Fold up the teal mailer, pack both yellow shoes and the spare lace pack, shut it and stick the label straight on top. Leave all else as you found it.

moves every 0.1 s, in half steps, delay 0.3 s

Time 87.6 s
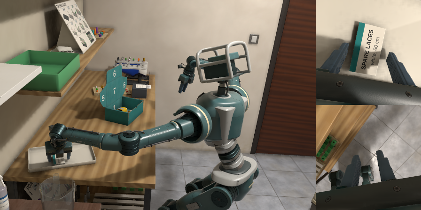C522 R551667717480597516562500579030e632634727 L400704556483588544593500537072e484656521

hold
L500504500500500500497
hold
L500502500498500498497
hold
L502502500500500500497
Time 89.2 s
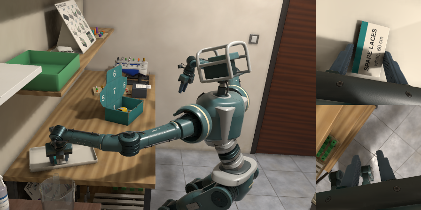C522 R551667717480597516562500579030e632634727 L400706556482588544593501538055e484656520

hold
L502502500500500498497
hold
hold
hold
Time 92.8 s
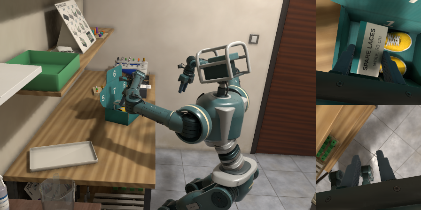C522 R551667717480597516562500579030e632634727 L460680687456588517536500593049e482646601

hold
L500506500
L498530498
L498556498
L500556500
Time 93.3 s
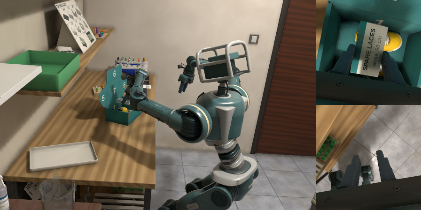C522 R551667717480597516562500579030e632634727 L462680692456588516534499594049e487645609

L500540500
L500530500
L500524500500500500513
L500514498
hold
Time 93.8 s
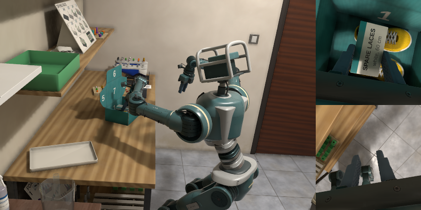C522 R551667717480597516562500579030e632634727 L462692692456588516534500594049e486651608

hold
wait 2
R500496500 L500496500
R500484500e500486500 L500484500e502478502
R500470500e500470500 L500470500e502462502
R500456500e500458500 L500456500e502456502
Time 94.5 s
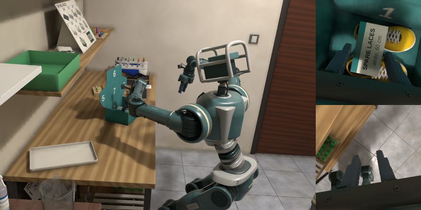C522 R551667717480597516562500579030e632634727 L462695691456588516534500594062e486653608

R500448500e498454500 L500448500e502454502
R500448500e498454500 L500448500e502452502
R500454500e500456500 L500454500e502454502
R500460500e500456500 L500460500e502458502
R500458500e500456500 L500458500e502456502
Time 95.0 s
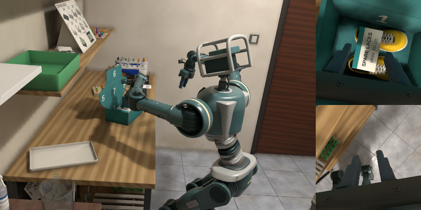C522 R551657718480597516562500579030e631625727 L461685692456588516534500594062e486643608

R500456500e500456500 L500456500e500456502
R500464500e502458500 L500464500e500460500
R500480500e502470500 L500480500e500472500
R500494500 L500494500
hold
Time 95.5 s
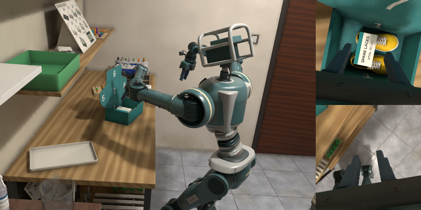C522 R551644718480597516562500579030e631613727 L461673692456588516534500594062e486631608

hold
hold
hold
L498490472506518506508
L496482444511536513500
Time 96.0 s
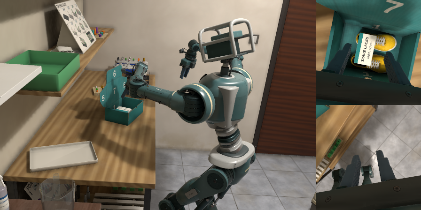C522 R551642717480597516562500579030e632609727 L462670692456588516534500594062e486627608

L498478426515546515500
L500476422517552517500
L502474418519554517500
L502474416519554517500e482504342
L505474414517554517500e500502348
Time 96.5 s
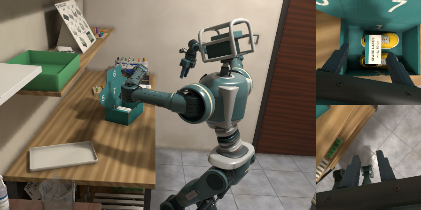C522 R551642717480597516562500579030e632609727 L461667681455583533554497584070e476628590

L507472414517556519500e516498345
L505478434515542515500
L502488470508520507500
hold
hold
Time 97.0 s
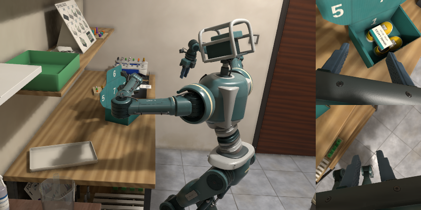C522 R551642717480597516562500579030e632610727 L462660658467567567589499545070e473630547

hold
hold
B501499501
B503496505
B507489514
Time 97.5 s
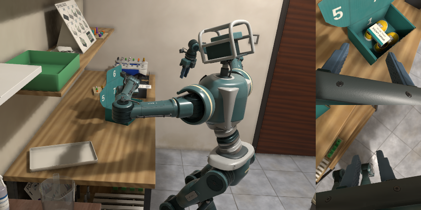C522 R551642717480597516562500579030e632610727 L463658654471564571593500537070e475630540

B512482523
B517476531
B520472537
B522470540
B522470540
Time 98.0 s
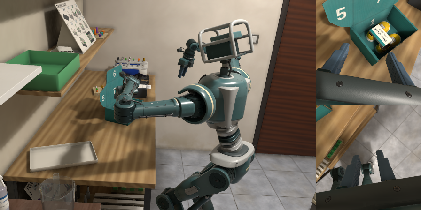C522 R547642721479597515559500581030e627610734 L461658654468564570591500541070e478630541

B520472537
B517475533
B514481526
B509487517
hold
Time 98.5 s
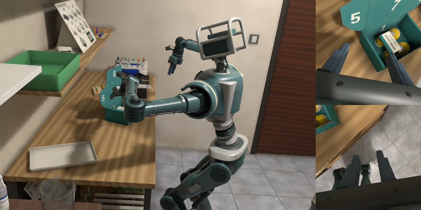C522 R530642733478597512546500589030e607610757 L454658654459564565584500554070e488630544

hold
hold
hold
hold
hold
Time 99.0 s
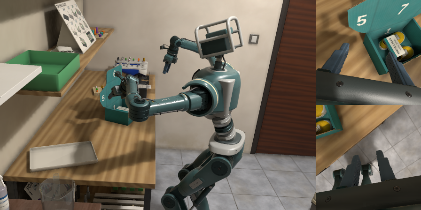C522 R523642736477597511541500591030e599610765 L452658653455564562581500558070e491630546

hold
R456514505501486514540 L490500505
R411528509502470528500 L479500510
R397532510502464532500 L475502512
R397530508502464532500 L475502510
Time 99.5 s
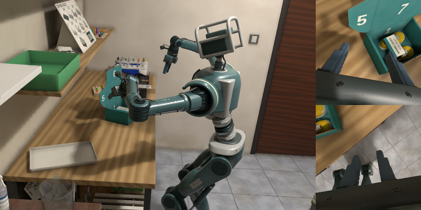C522 R522642736475596511540500592031e599610765 L452658653455564562581500558070e491630546

R399530508501464534500e482522501 L475500510
R399530508501466534500 L475500512
R399528508501466534500 L477500512
R399528508501464536500 L475500510
R399528506501464536500 L475500510
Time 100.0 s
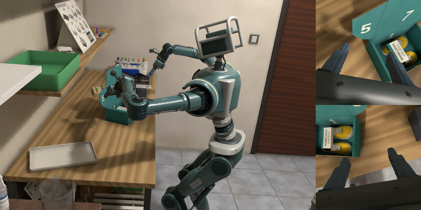C522 R494651739446584499507505600070e594616765 L445658656455564562581500558070e489630550

R407526507502468532500 L477500510
R443516506502480520500
R482504503501494508500 L496500502
L500498500500500500500
hold
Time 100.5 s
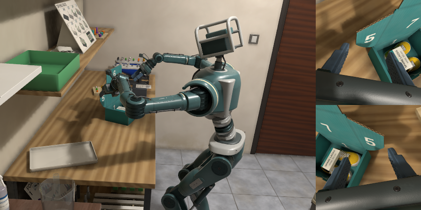C522 R468659741427566480475501597070e583627764 L439659659455564562581500558070e487630554

hold
hold
R502500500
R502500498
hold
hold
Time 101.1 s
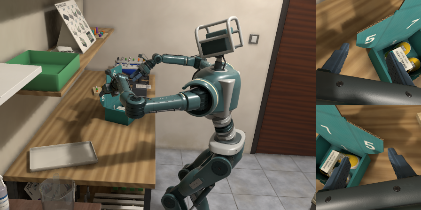C522 R468658741426564480474500596070e582628763 L439658660455564562581500558070e487630555

hold
R466530495 L480530527
R439556489500500500496e440518477 L464558551500500500496
R451550482500502500500e457508483 L476552550500498500500
R484518479500506500488e483500493 L502522532500496500489e492508529
R512500479500514500500e504492502 L521504512500488500500e497498512
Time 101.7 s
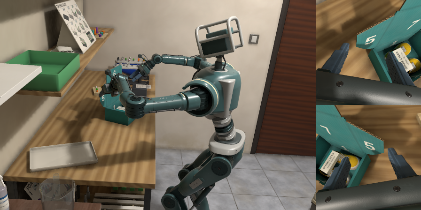C522 R465660741426564480474500596070e580629763 L437660662455564562581500558070e486631557

R522500478500520500484 L530500504500482500484e497494508
R521502482500528500500 L530502500500474500500e497504512
R519500481498534500483 L528498502502468500483e494504522
R517498481498536502500 L526498504502464500500e494508530
R516498479500536500484 L524500506500464500484e493508540
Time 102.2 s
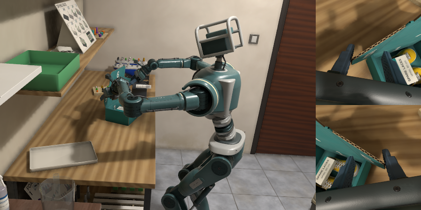C522 R461667737425565488484499599047e576629761 L436668668450565557575501566047e484634564

R512498477500538500500 L523498510500464500500e490500549
R510498471500538502491 L525500512500464500485
R505498460500534502500 L528498524500464500500
R499496456500528500500 L528498528500466500500
R498498470500516500500 L520500522500480500497
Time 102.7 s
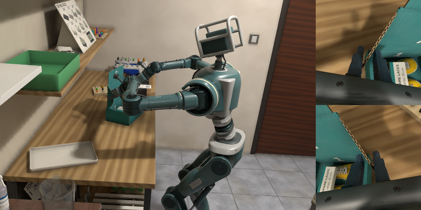C522 R466667732425565514517500598018e573628760 L443667669434564538550500587018e482635573

hold
L502500502500500500504
L502500502500502500495
hold
hold
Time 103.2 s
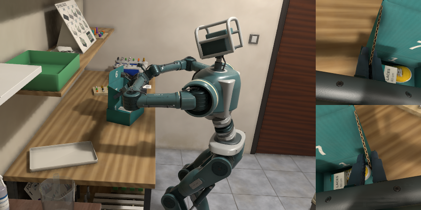C522 R466667724429564528537500593013e564629755 L448667674427564522529500596002e481636587

hold
R506506496505500512500 L508506497505500512500
R512514495508498525500 L516512495508500525500
R519518493510498529500 L519514493510500529500
R519520493512500531500e516532505 L516516495508500527500
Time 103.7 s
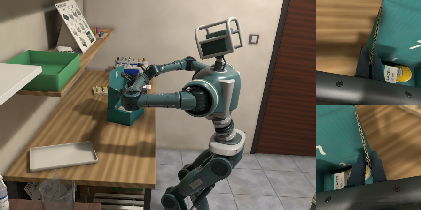C522 R466667724428563529537500593013e564629755 L449667674426563523530500595002e481636587

R517522493512500531500 L517516493508500527500
R517522491510500529500 L516518495508500527500
R517524493510500529500 L514520495510500527500
R514524495512500531500 L514520495510500529500e506524504
R512522495512500531500 L512522497508500527500
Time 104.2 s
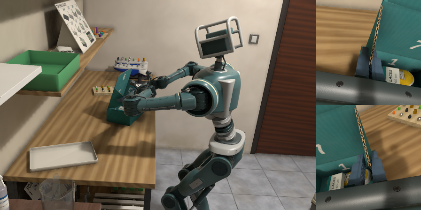C522 R471672722413537533536500593013e569638757 L454671672412538528530500595002e482642585

R508520497510500529500 L510520497508500525500
R504512498507500517500 L508514499505500514500
hold
hold
R500500500500500500500 L500502500
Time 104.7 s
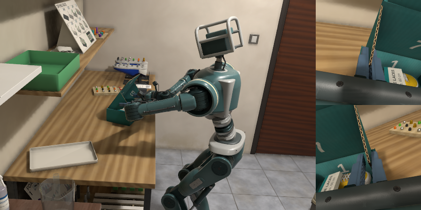C522 R475679720407510535535500594013e572650756 L457677671405511530530499595002e484650587

hold
R500500500500500500487
hold
R502500502
R502500502
R502500504
hold
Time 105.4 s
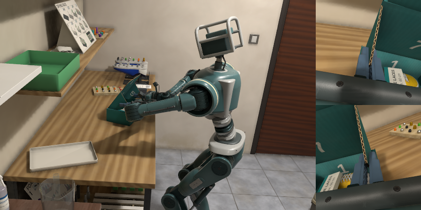C522 R475679720407509535536500593003e572651755 L457677671405511530530499595002e484651587

R502500504 L500502500500500500528
hold
hold
hold
hold
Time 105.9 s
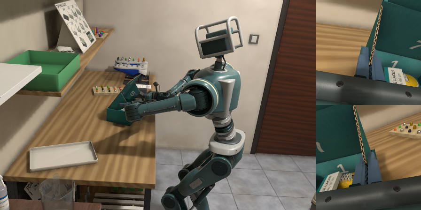C522 R475679721407509535535500594002e573651756 L457677671405511530530499595005e484651587

hold
L504498498
L527496492
L551494484e500504498
L562494479e500504500
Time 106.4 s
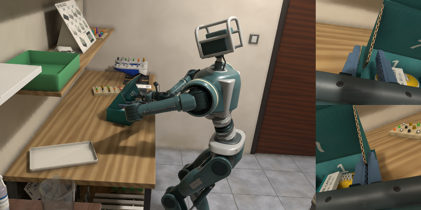C522 R475679721407509535535500594002e573651756 L457677671405511530530499595030e484651587

L556492474e502506500
L532496452e500502470
L504498428498498502540e499490438
L488490425490502501540e498474420
L485478439482510499540e498454416
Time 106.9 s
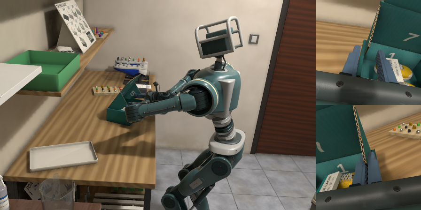C522 R475679721407509535535500594002e573651756 L470675666405511530530499595030e485652587

L487468465476516496532e498440428
L489460489469520492500
L490450503459526489500
L489440507453532486500
L489436507451534484500
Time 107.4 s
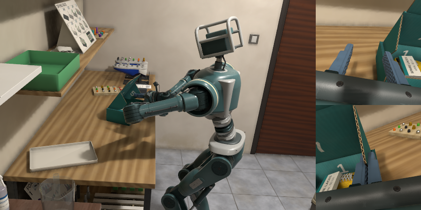C522 R475679721407509535535500594002e573651756 L468671650408516535537510592060e484643567

L491436507451532484500e519406465
L492438505451532484500
L492438505449534484500
L491440511449534484500
L492442523449534484500
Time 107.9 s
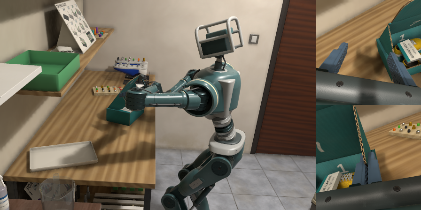C522 R475679721407509535535500594002e573651756 L465654652424545546563539567074e487619555

L493448538449534484500
L492456554451534484500
L490466573455532487500
L489474589459530489500
L487480595461526489500e507472645
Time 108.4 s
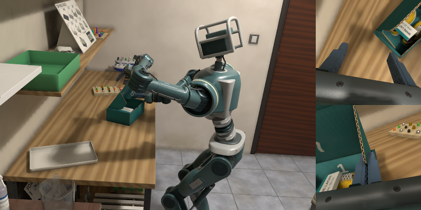C522 R475679721407509535535500594002e573651756 L463637657447576538584550520074e490600561

L487486593465524489505e519484646
L497510588474518494500e522504628
L504534577484512497500e520520602
L501528544492506499500
L499510514
